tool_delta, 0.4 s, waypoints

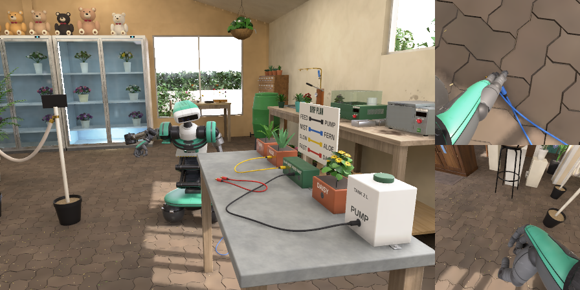R -601 573 2277, 18 88 -43, -98 18 -4, 13, tips 17 27 107, 17 67 108, 6 43 75, -10 40 66, -21 39 60. L 67 1251 2480, -5 67 -74, -33 -71 -62, 29, tips 56 -104 75, 27 -143 96, 2 -151 104, -21 -144 98, -40 -123 85. Base. Camera 1324, 0 21 98, 100 2 0

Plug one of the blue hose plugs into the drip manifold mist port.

R500500500500500500501t500500500i500500500m499501500r500500501l500500500 L501500500499500501501t500500500i500500500m497497496r513499498l500500500 B500500500
